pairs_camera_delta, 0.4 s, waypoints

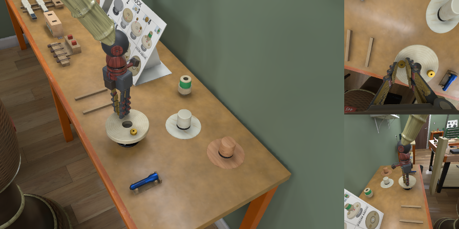R -186 -19 1185, -6 70 71, 80 46 -39, 25. Camera 1790, 5 -70 -71

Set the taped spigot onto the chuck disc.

position x=+0 y=+0 z=+0 rotation rx=-0.2 ry=+2.0 rz=+2.0 grip=+9
